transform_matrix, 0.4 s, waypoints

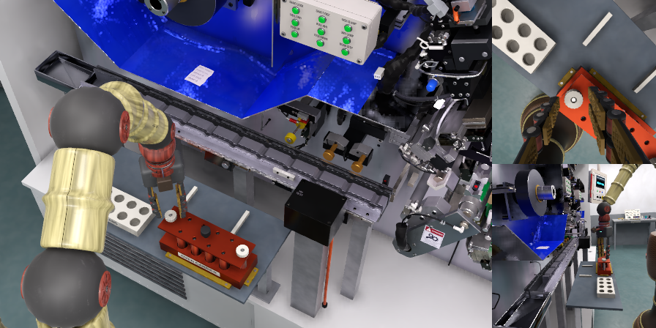R 445 360 135, 0 0 -100, 87 -50 0, 42. Base. Camera -29 -457 1428, 42 47 -78, 73 -68 -2
matrix: 0.496 0.868 0.002 0.445 0.868 -0.496 0.001 0.360 0.002 0.001 -1.000 0.135; gripper: 0.042
base: 0.000 0.000 0.000

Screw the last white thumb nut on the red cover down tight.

matrix: -0.020 1.000 -0.003 0.422 1.000 0.020 -0.001 0.353 -0.001 -0.003 -1.000 0.192
